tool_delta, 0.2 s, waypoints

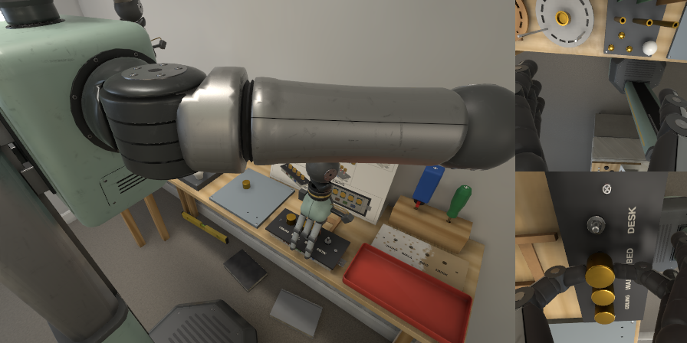R 130 609 494, 0 100 0, -64 0 -77, 22, tips 0 -22 128, 23 79 144, 0 18 130, -23 80 145. L -386 305 914, 0 100 0, 77 0 -64, 126, tips 0 76 145, 23 -74 147, 0 -74 147, -23 -74 147. Base. Camera 654, -4 61 79, 100 6 0

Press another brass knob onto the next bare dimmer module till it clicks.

R500500514500500500485t500514493i500499501m500477487r500499500 L500500500 B500500500
